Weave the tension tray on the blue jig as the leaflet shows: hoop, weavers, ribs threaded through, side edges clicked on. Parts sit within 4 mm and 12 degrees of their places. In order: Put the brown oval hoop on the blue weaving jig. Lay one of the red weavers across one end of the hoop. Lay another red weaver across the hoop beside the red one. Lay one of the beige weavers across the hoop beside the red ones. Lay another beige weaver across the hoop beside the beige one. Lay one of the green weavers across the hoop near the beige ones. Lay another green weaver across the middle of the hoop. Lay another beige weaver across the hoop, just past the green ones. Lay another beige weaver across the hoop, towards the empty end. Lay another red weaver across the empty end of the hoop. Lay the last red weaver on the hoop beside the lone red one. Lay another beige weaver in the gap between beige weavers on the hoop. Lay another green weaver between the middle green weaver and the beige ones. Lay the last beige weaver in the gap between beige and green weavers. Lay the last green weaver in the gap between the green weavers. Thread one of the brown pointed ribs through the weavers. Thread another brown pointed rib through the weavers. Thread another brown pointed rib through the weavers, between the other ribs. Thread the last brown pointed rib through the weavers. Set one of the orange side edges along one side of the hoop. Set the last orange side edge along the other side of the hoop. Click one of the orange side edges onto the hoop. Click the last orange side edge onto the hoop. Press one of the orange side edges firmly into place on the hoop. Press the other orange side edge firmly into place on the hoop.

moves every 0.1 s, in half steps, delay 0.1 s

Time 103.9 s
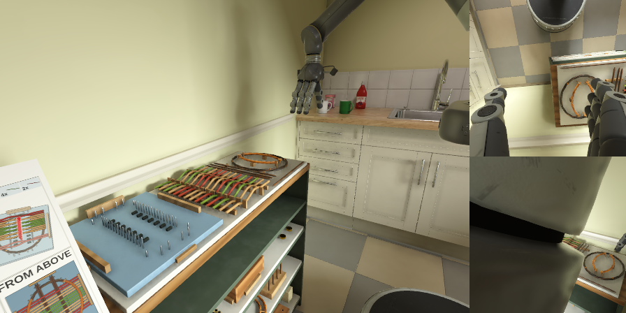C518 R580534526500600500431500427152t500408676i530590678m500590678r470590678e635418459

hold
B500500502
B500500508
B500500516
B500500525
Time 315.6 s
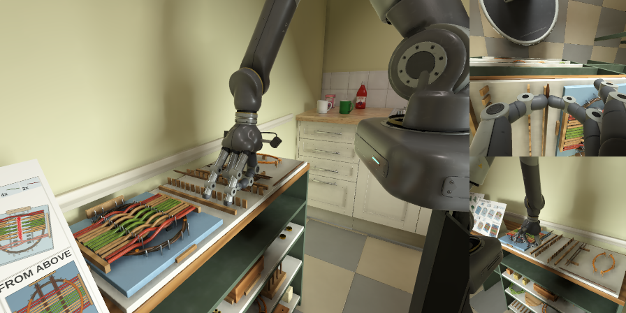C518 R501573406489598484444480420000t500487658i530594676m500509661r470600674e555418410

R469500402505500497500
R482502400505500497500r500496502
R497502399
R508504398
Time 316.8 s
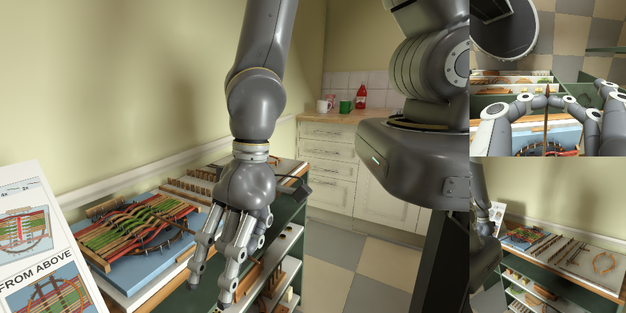C518 R504575341492599489443486419000t500487658i530594676m500509661r470595676e540414365

R512520462
R504524485
R502518496
R500506500
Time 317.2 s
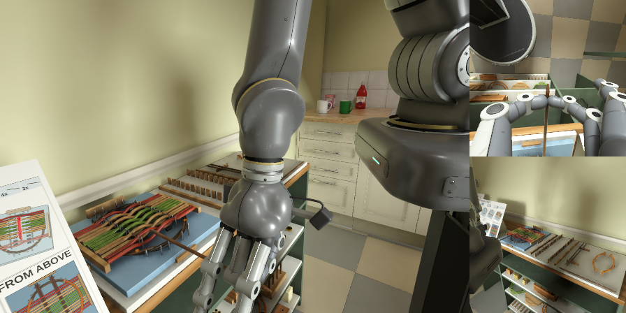C518 R507580332492599489443486419000t500487658i530594676m500509661r470595676e537417356

hold
hold
R498510501
R498520501
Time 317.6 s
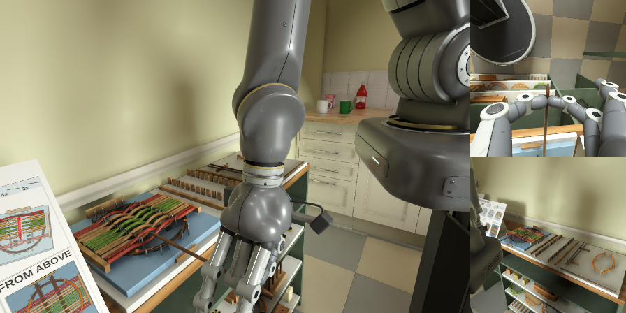C518 R507580332492599489443486419000t500487658i530594676m500509661r470595676e536417356

R497522502
R495518503
R492512506
R485504510
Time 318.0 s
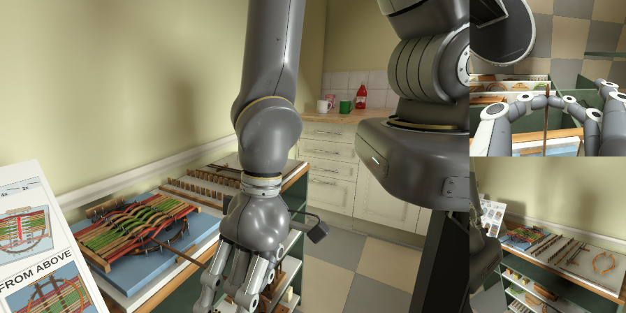C518 R506585332492599489443486419000t500487658i530594676m500509661r470595676e532421356

R482500513
R482498513
R482500513
R482500513
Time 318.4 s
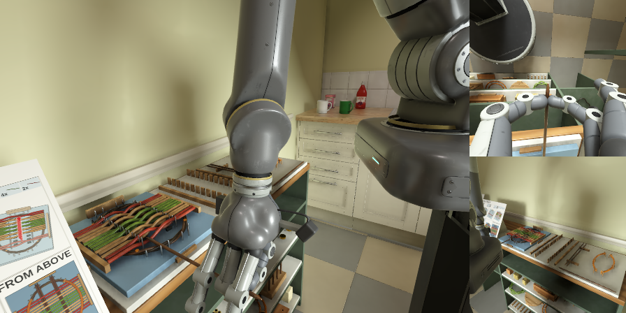C518 R503585335492599488443486419000t500487658i530594676m500509661r470595676e530422358

R476500517
R469498522
R466500524
R466500524
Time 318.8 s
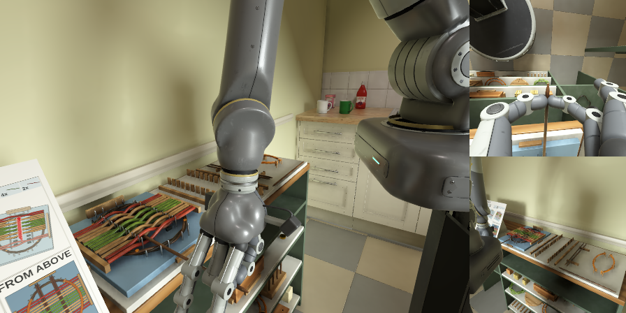C518 R497585339492599488443486419000t500487658i530594676m500509661r470595676e528422362

R466500524
R466500524
R464500526
R464500526
